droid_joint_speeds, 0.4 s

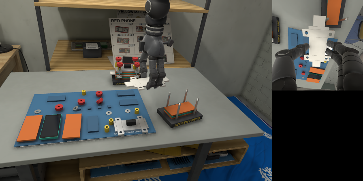R joints 119 36 -117 120 -70 14 5, 665 -164 166, 1 0 -100, -97 25 -1, 53, tips 0 -38 176, 15 37 178, -15 37 178. Torso joints 636. Base. Camera 170 296 522, 66 -54 -52, -60 -80 7

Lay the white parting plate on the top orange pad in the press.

[0.11, 0.36, -0.11, 0.38, -0.02, -0.10, -0.11, 0.75, 0.000, 0.000, 0.000, 0.000, 0.000, 0.000, 0.000, 0.000, 0.000, -0.001, 0.000, 0.000, 0.000]
